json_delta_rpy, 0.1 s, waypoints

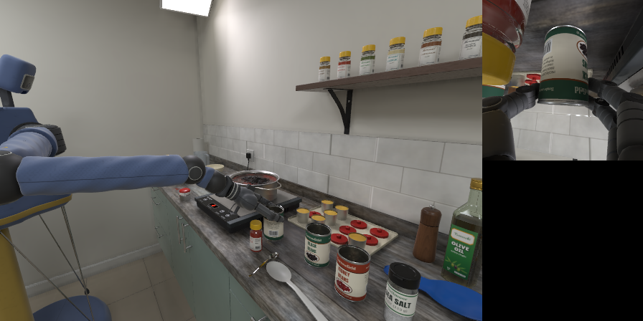R 384 -1171 96, 60 -56 -57, 68 73 0, 63, tips 0 -42 176, 15 45 178, -15 41 178. Base. Camera -324 -1437 468, 85 48 -22, 49 -87 -3

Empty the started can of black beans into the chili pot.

{"arm": {"position": {"x": 0.0, "y": 0.5, "z": -0.1}, "rotation": {"roll": -0.1, "pitch": 0.0, "yaw": 0.0}, "grip": 0.46, "thumb": {"thumb_x": 0.0, "thumb_y": -3.5, "thumb_z": 0.1}, "index": {"index_x": 0.0, "index_y": 3.9, "index_z": 0.1}, "middle": {"middle_x": 0.0, "middle_y": 4.0, "middle_z": 0.2}}, "base": {"forward": 0.0, "left": -0.1, "turn_left": 0.0}}
